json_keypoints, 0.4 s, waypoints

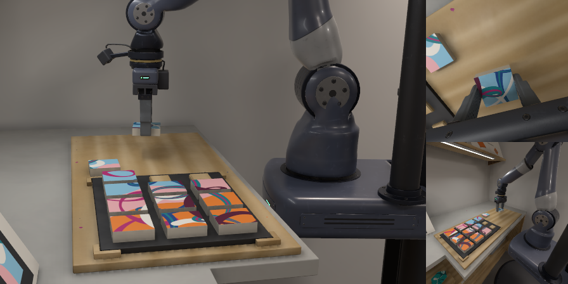R 419 -3 77, 0 0 -100, 5 -100 0, 54. Camera 323 1143 338, -3 -97 -25, -100 3 2
{"arm": {"points": [419.3, -2.4, 196.7, 417.4, 34.3, 76.6, 421.0, -40.0, 76.9]}}

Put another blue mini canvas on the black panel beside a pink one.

{"arm": {"points": [399.7, 90.2, 197.0, 373.6, 111.1, 77.2, 425.0, 70.7, 76.8]}}
